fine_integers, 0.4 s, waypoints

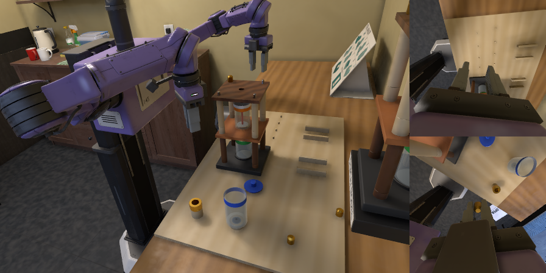R 375 -194 258, 0 -1 -100, 71 -70 0, 17. L 444 271 263, 0 0 -100, 97 -26 0, 38. Base. Camera 696 -769 627, -38 76 -53, 92 39 -10
37484,-19359,25850,28925,12101,-48,1708,44370,27088,26338,-24862,-19153,19,3808,0,0,0

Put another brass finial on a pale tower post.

39603,-9447,32931,28983,12110,40,0,44358,27095,26351,-24886,-19167,50,3807,-1,0,0
